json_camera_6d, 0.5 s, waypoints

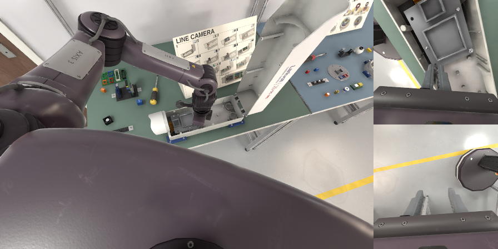R 526 401 426, 0 41 91, -98 16 -7, 50. L 58 -8 748, 0 40 92, 24 -89 39, 8. Base. Head 20 66. Camera 1600, 0 -41 -91
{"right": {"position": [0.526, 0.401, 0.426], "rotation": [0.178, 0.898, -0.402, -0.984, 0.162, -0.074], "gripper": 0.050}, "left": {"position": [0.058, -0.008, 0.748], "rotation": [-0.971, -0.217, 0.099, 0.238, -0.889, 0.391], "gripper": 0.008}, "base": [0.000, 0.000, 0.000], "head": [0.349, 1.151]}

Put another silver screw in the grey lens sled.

{"right": {"position": [0.526, 0.401, 0.426], "rotation": [0.178, 0.898, -0.402, -0.984, 0.162, -0.074], "gripper": 0.050}, "left": {"position": [0.056, -0.008, 0.748], "rotation": [-0.971, -0.216, 0.099, 0.238, -0.889, 0.391], "gripper": 0.000}, "base": [0.000, 0.000, 0.000], "head": [0.348, 1.151]}
